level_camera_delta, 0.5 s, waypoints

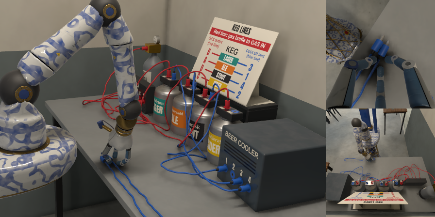R -135 697 1391, -22 91 34, 83 -1 55, 22, tips 0 -19 146, 17 10 147, -17 9 146. Base. Camera 1478, 2 33 94, 100 -6 0

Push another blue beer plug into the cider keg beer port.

R500509500500500500502t500499500i500500500m498501501 B500500500
